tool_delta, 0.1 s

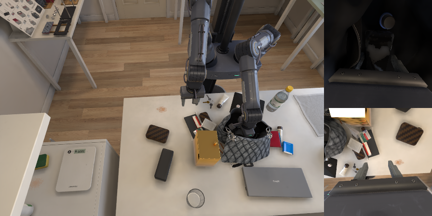R 136 778 507, 0 100 -1, -100 0 -8, 60. L 456 968 418, 14 99 1, -10 0 99, 80. Base. Camera 1746, -1 85 52, 100 1 0

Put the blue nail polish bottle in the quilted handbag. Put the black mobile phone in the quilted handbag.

R507471530500499476515 L493499454500500500500 B500500500
